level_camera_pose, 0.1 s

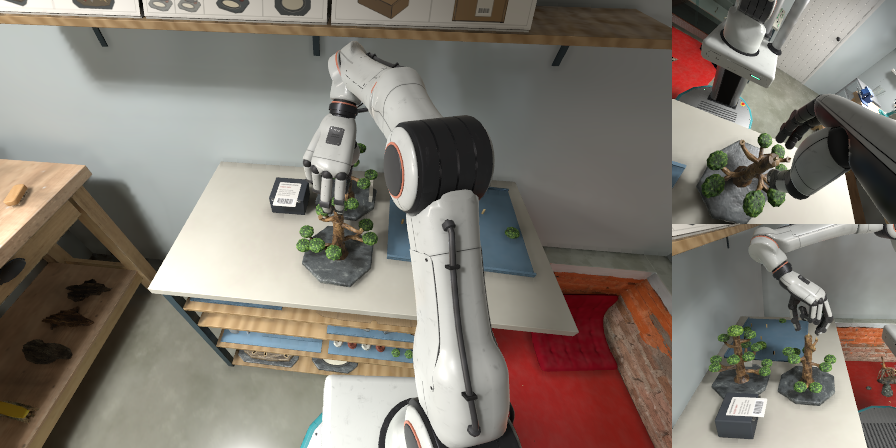R 11 529 542, 0 100 0, -32 0 -95, 49, tips 21 32 177, 34 101 178, 9 102 178, -14 57 94, -30 56 84. Base. Camera 786, 0 76 65, 100 0 0
R503632386500600500468500405049t500500500i500500500m500500500r500500500l500500500 B500500500

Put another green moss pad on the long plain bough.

R503632386500600500469500405049
